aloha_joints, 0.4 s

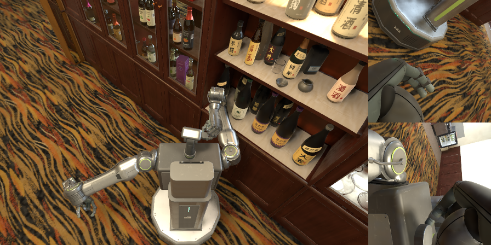R joints 96 13 130 158 -80 -54, 143 -94 1090, -32 54 -78, -88 -47 4, 28, tips 18 18 148, 19 74 149, 8 54 75, -12 51 67, -26 50 61. L joints -46 70 72 96 -105 -67, -137 701 527, -97 -15 -20, -24 79 56, 70, tips 18 -12 148, 28 -99 149, 8 -99 149, -12 -48 78, -26 -46 71. Torso joints 418. Camera -557 69 2110, 62 -3 -79, -1 -100 3
[-0.794, 1.225, 1.250, 1.670, -1.840, -1.169, 0.61, 0.018, -0.012, 0.148, 0.028, -0.099, 0.149, 0.008, -0.099, 0.149, -0.012, -0.048, 0.078, -0.026, -0.046, 0.071, 1.669, 0.234, 2.264, 2.755, -1.399, -0.936, 0.24, 0.018, 0.018, 0.148, 0.019, 0.074, 0.149, 0.008, 0.054, 0.075, -0.012, 0.051, 0.067, -0.026, 0.050, 0.061, 0.418]

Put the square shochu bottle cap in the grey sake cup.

[-0.794, 1.225, 1.250, 1.670, -1.840, -1.169, 0.61, 0.018, -0.012, 0.148, 0.028, -0.099, 0.149, 0.008, -0.099, 0.149, -0.012, -0.048, 0.078, -0.025, -0.047, 0.071, 1.675, 0.250, 2.251, 2.756, -1.420, -0.931, 0.12, 0.019, 0.030, 0.147, 0.020, 0.064, 0.147, 0.008, 0.054, 0.075, -0.013, 0.051, 0.067, -0.026, 0.050, 0.061, 0.418]
